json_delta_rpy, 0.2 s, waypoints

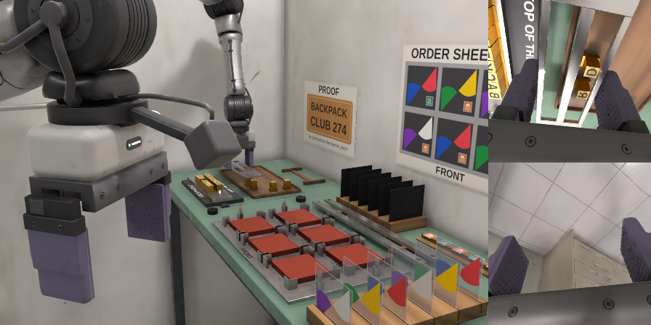R 410 -485 1170, 0 0 -100, 0 -100 0, 94. L 116 543 958, 0 0 -100, 74 67 0, 58. Base. Camera 626 -766 1326, -34 91 -25, 94 35 -2

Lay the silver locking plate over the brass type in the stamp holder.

{"right": {"position": {"x": 0.0, "y": 0.1, "z": -0.1}}, "left": {"position": {"x": -38.9, "y": -40.9, "z": -4.0}, "rotation": {"roll": -0.1, "pitch": -0.1, "yaw": 0.3}, "grip": 0.51}}
